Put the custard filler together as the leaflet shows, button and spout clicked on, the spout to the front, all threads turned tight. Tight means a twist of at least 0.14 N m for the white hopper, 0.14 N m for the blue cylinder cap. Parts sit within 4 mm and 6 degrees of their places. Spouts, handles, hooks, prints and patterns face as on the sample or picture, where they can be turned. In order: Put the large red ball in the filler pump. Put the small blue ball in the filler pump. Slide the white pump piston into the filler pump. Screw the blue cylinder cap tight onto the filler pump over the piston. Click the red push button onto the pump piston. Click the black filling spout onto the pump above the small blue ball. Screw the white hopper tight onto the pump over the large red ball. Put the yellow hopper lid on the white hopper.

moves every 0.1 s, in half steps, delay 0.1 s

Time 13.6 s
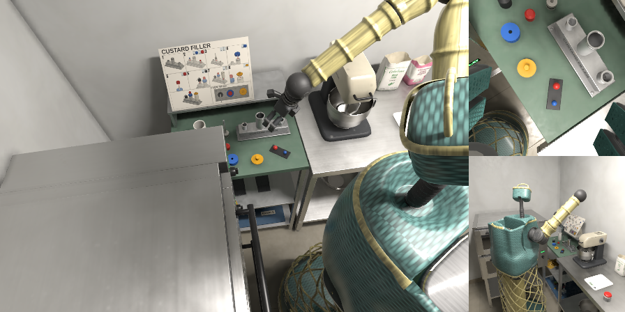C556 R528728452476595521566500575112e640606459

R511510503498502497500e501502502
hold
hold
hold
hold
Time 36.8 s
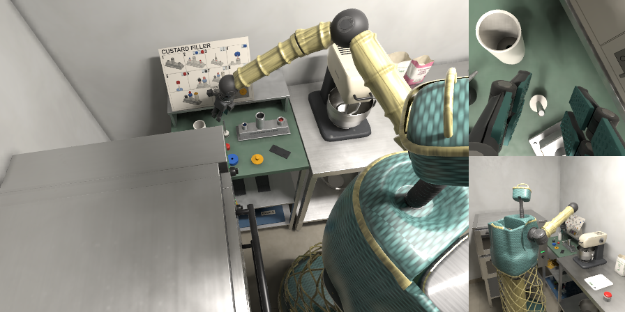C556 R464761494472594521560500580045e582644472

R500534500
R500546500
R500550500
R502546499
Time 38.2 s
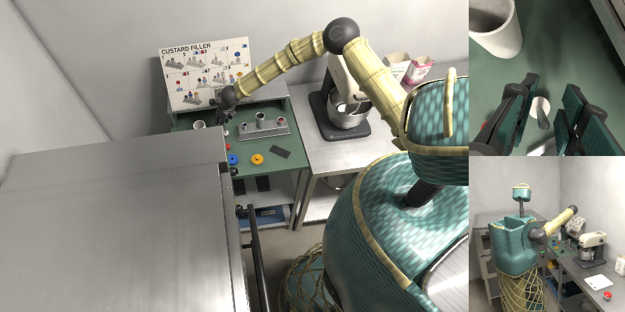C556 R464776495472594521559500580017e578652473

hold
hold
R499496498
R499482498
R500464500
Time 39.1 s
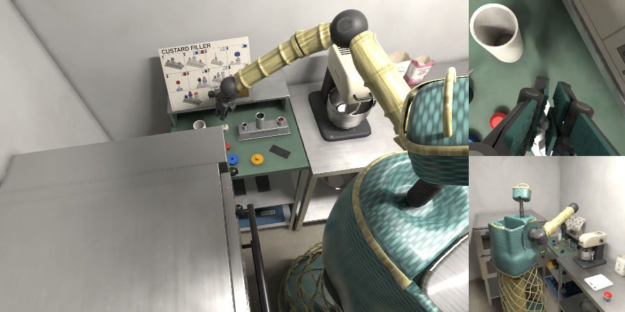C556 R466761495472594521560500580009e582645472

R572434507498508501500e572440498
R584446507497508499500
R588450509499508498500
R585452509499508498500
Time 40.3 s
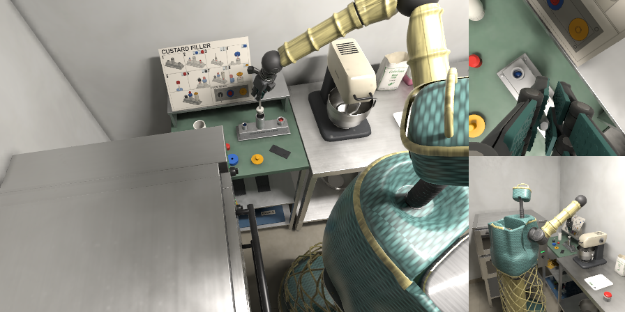C556 R510739500476594524571500570009e624620471

hold
R501498497
hold
hold
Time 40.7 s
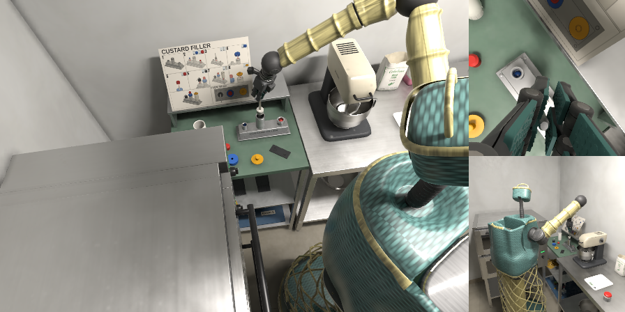C556 R510739499476594524571500570009e624620471

hold
R499498498
hold
R499500498
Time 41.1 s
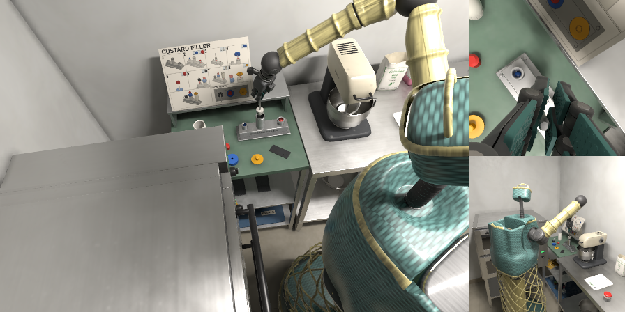C556 R509739499476594524571500570009e624620471

hold
hold
R502508499500502500500
R503518501
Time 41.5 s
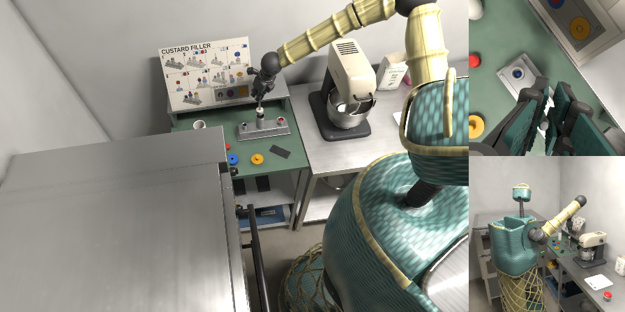C556 R509740499476594524571500570009e624620471

R502520499502502499500
R500516500
R499514498
R501514497e490500499
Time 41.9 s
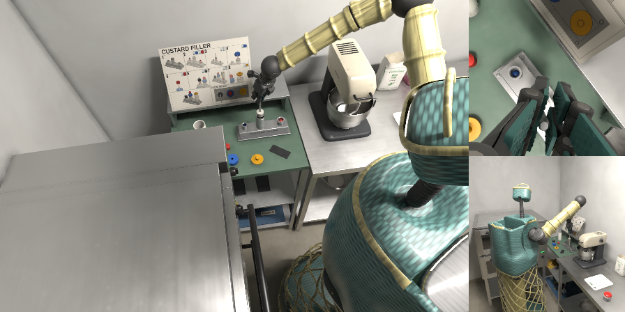C556 R510744500477594525572499569009e622621471

R502516499
R500516500
R499514498
hold
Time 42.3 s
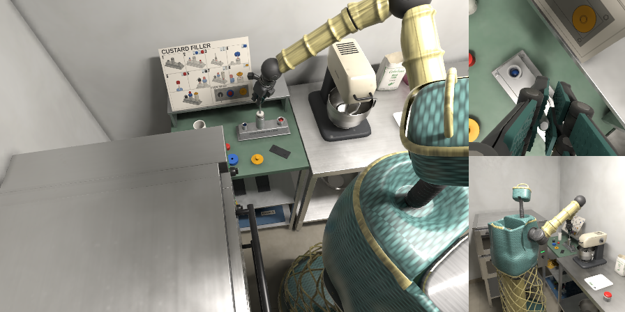C556 R510746499477594525572499569009e620621471

hold
R500506500
R500508500
R500522500
R500540500
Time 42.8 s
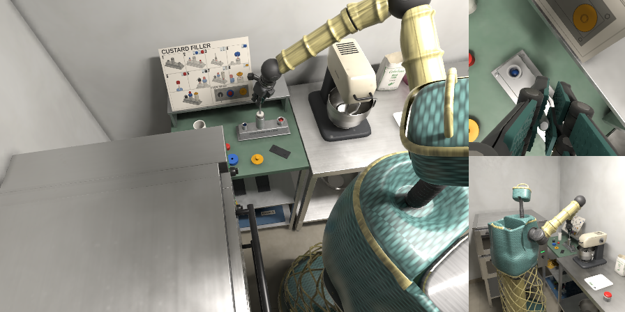C556 R510747499477594525572499569009e619622471

R500556500
R500562500
R500560500
R500552500
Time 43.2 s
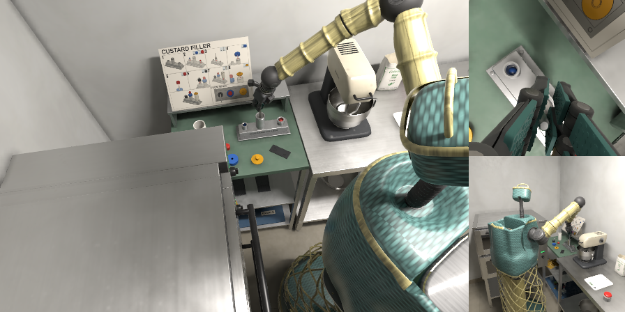C556 R510757499477594525572499569009e615625473

R500542500
R500532500
R500520500
hold
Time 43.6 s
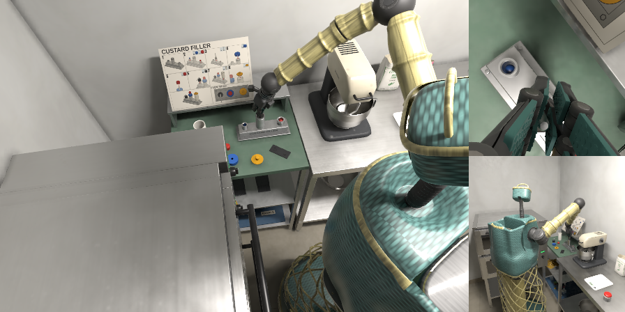C556 R510764499477594525572499569009e612629474

hold
R500508500500500500536
hold
hold
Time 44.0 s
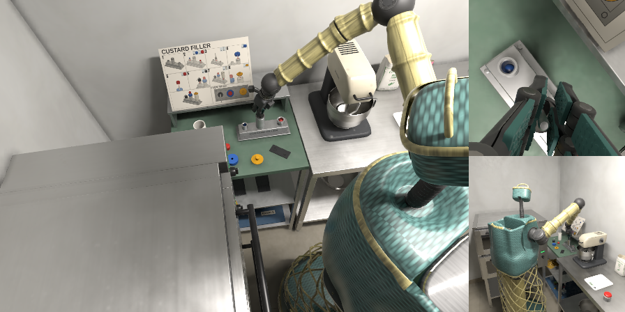C556 R510765499477594525572499569021e611629474

hold
hold
hold
hold
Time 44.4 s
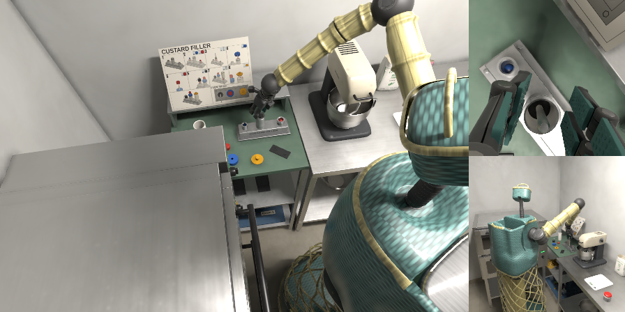C556 R510765499477594525572499569045e611629474

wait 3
R502498499
hold
R500498500
hold
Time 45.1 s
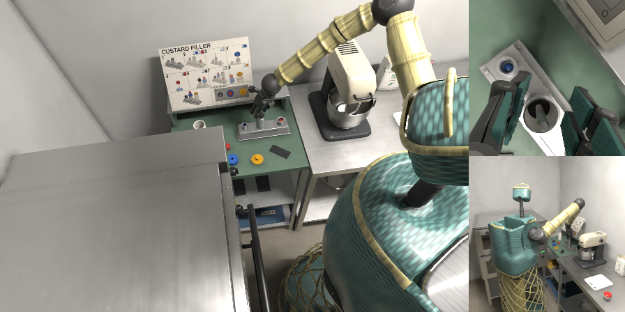C556 R510765499477594525572499569045e611629474

hold
R499482498500500500539
R499458498
R499432498
R499422494501494497500
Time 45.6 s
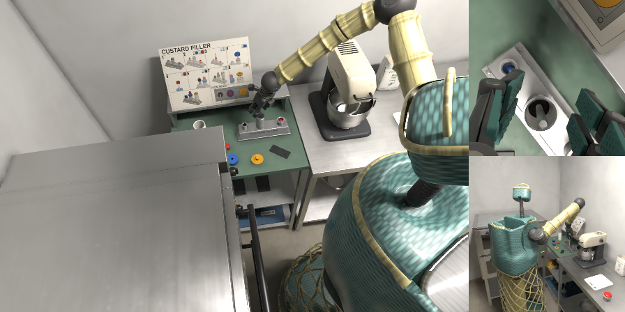C556 R510761499477594525572500569071e613627473

R481448474503466489500
R462488450505438478500
R451526439507424472500
R448544435507418472500e438538510
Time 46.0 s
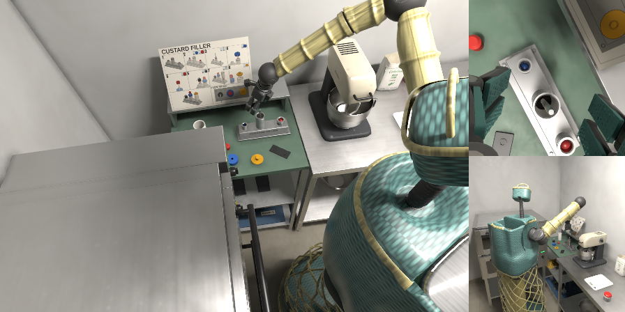C556 R506750494479595522553493584084e616625473

R452550433506418475500
R454548432502416477500
R453550435501416478500
R451550436500416481500
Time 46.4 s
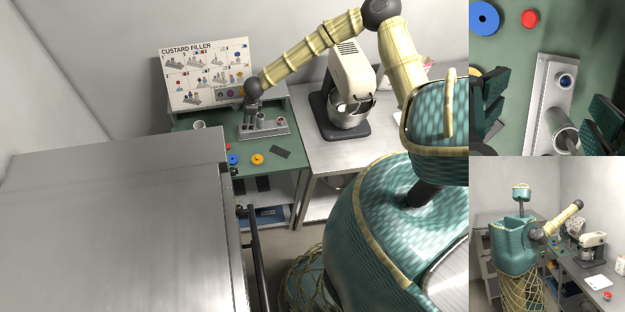C556 R496760480486598515492484598084e603635475

R450550434498414482500
R454550432497416483500
R455550434495416484500
R455552438494418487500
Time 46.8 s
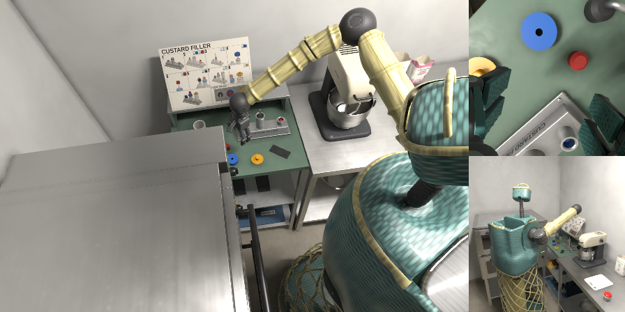C556 R485771465494600507433490573084e589649477

R460556447494428490500
R469558458494444494500
R483552476496468498500e469540496
R494540490498488501500
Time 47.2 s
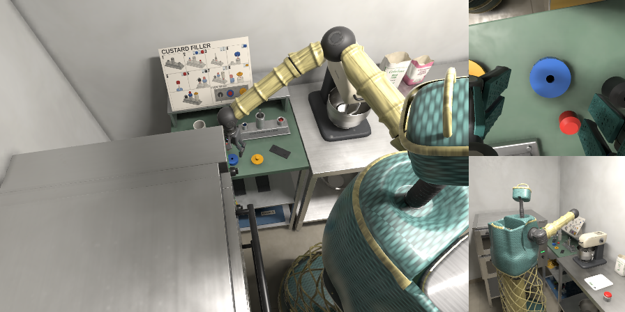C556 R477783454500600501404500529084e578664477

R500520496500496500500
R502506499
hold
hold
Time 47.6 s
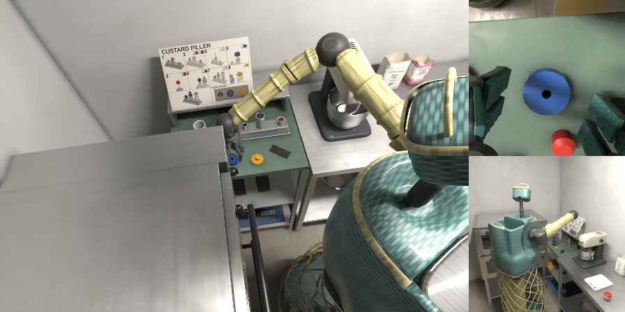C556 R476788452500600500403500523084e575667476

R500510500
R501522502
R501534502
R500538500
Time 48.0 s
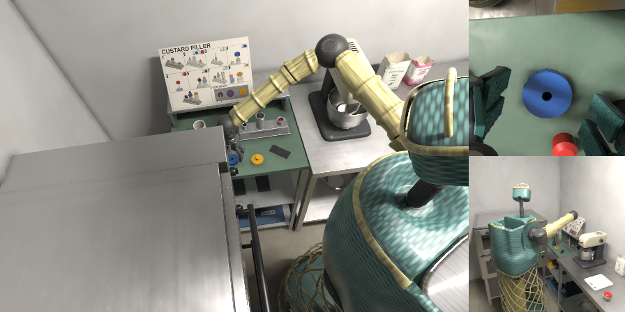C556 R476792453500600500403500523084e574669476

R500534500
R498522501
R500512500
hold
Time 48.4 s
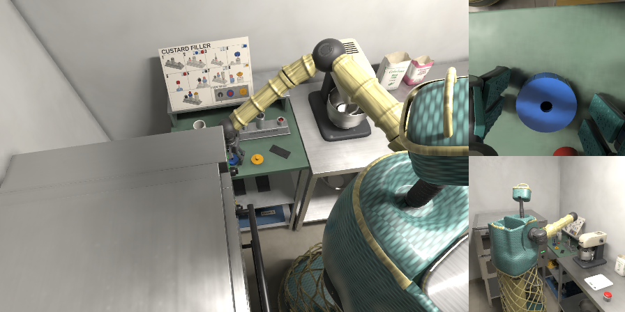C556 R476798453500600500403500523084e573673477

hold
hold
R500500500500500500466
hold
hold
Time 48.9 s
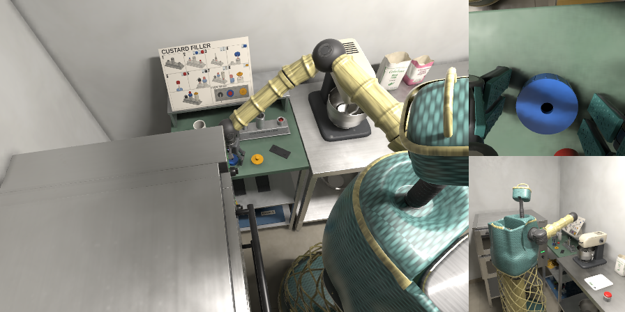C556 R476798453500600500403500523077e573673477

hold
hold
R499500498
R499490498500500500494
R499472498
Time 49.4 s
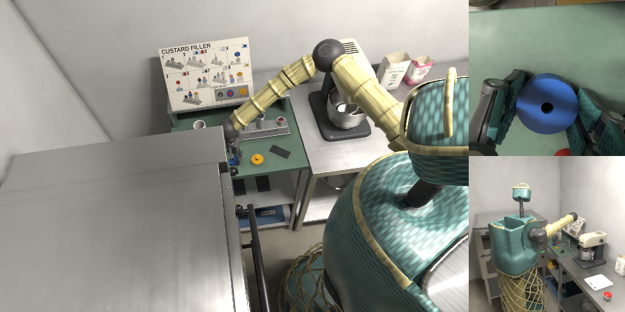C556 R476798453500600500403500523055e573673477

R500446500
R501418502
R510404513500490500500
R525408529500476500500
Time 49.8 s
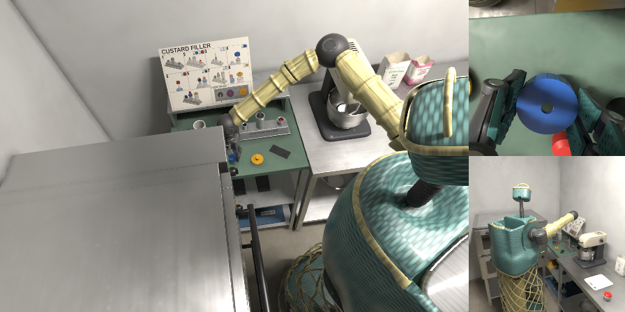C556 R476787453500600500403500523055e576667477

R538418547498460501500
R552432562499448498500
R559442569499440498500
R561448573500438500500
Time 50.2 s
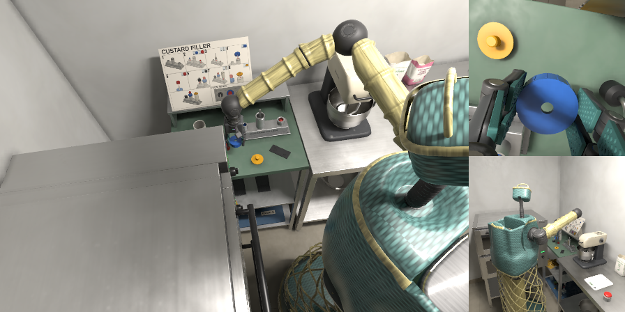C556 R484769462499600500400499495055e591659482

R560450571500438500500e582490522
R561450573502436499500
R560448574502436499500
R560448574501438497500
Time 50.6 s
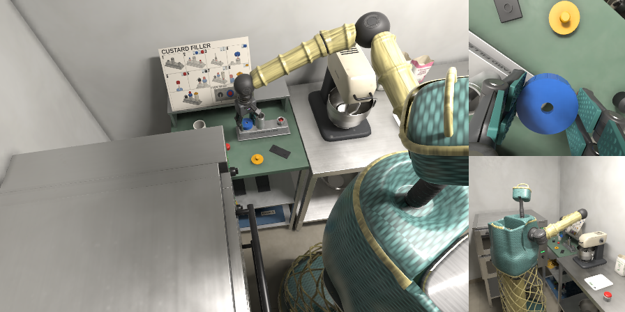C556 R497758478499600500414499449055e610657487

R558458570499440498500
R552472562500444500500
R537494545502460499500
R519516523502478499500
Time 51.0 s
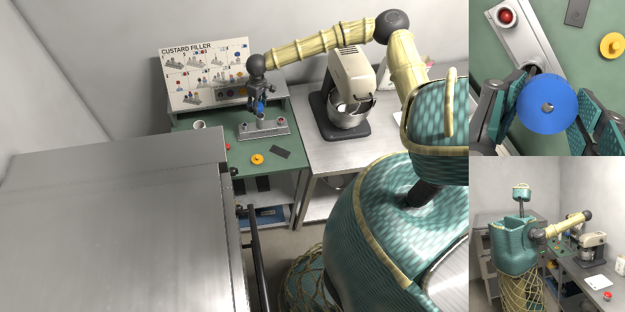C556 R510749494499600500445499417055e626658490

R505524509
R498514501
hold
hold
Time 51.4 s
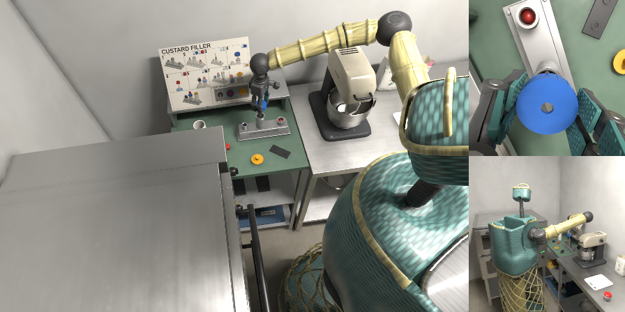C556 R512752497500600500453500412055e628660491

hold
R497508499500492500500
R497518499499484498500
R497526499499488498500
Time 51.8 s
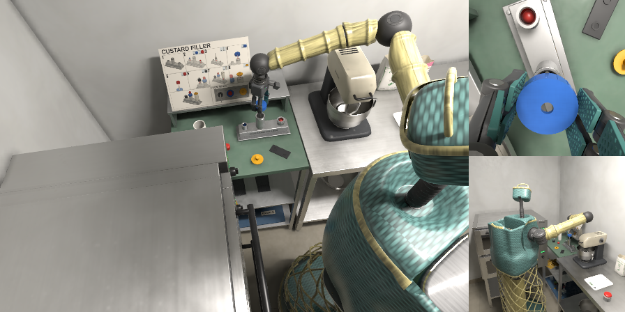C556 R512753497499600500455500411055e628661491

R499530498
R500528500
R500522500
R500516500
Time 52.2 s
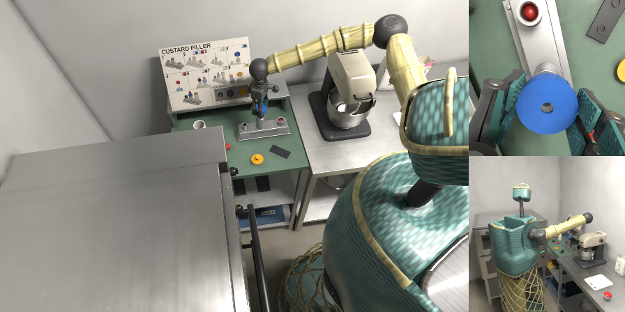C556 R512759497500600500460500408055e626664492

R499518498
R502526499
R502532499
R500526500
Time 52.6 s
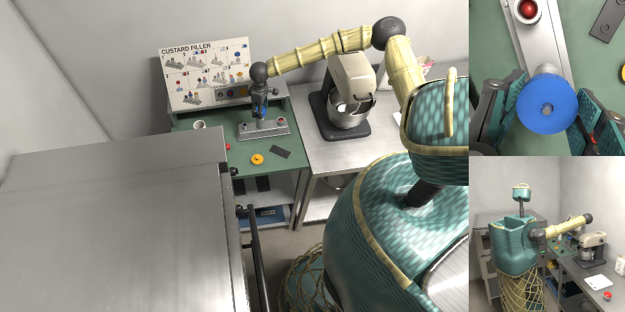C556 R512763497500600500460500408055e625666492

R500518500
R500516500
R499514498
R499510498
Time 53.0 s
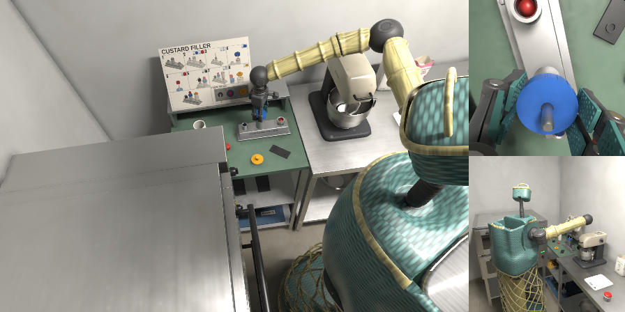C556 R512768497500600500460500408055e625669493

hold
hold
R502508499500522500500
R502506499500548500500
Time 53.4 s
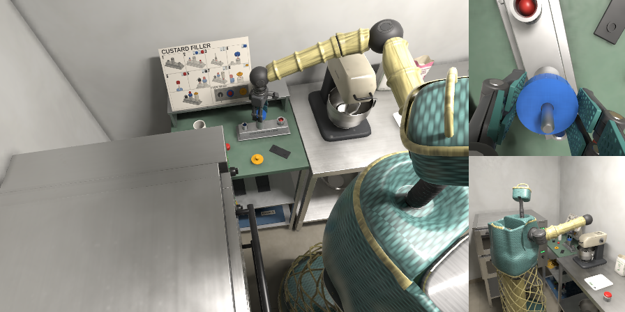C556 R512769497500600500458500409055e624669493

R502506499500574500500
R502506499500594500500
R502506499500602500500
R502506499500602500500
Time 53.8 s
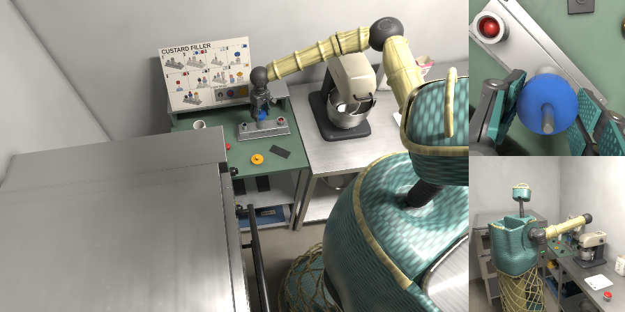C556 R512769497500600500414500448055e624666492

R502506499500604500500
R502504499500606500500
R502504499500608500500
R502504499500608500500
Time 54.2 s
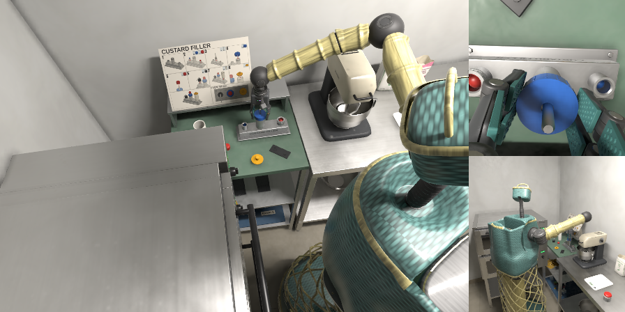C556 R512769497500600500403500523055e622662491

R502504499500606500500
R501504497500606500500e483468487
R501504497500608500500
R501504497500608500500
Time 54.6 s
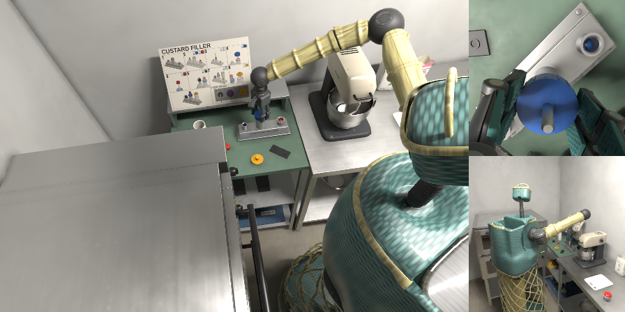C556 R512769497500600500449500586055e619656488

R501504497500606500500
R501502497500606500500
R499502498500608500500
R499502498500606500500
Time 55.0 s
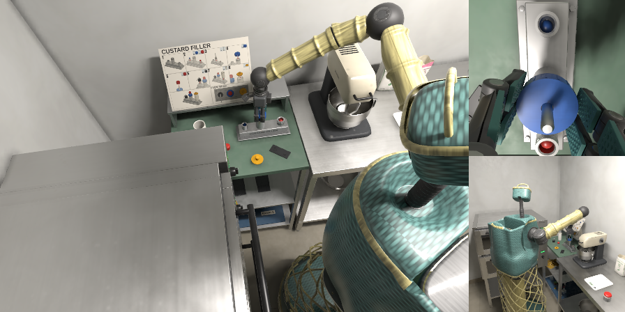C556 R512769497500600500526500596055e615650485

R499502498500606500500e466462476
R499502498500606500500
R499502498500606500500
R499502498500606500500
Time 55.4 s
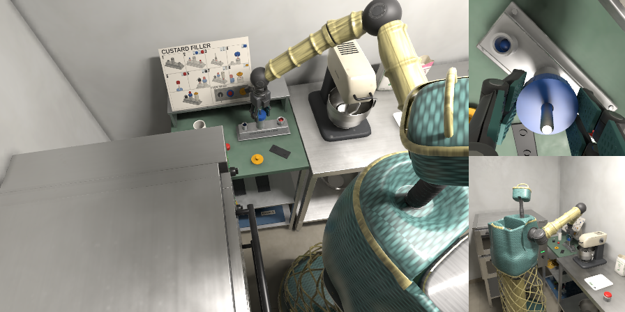C556 R512769497500600500588500548055e609642481

R499500498500606500500
R497500499500604500500e457462465
R497500499500606500500
R498500501500606500500
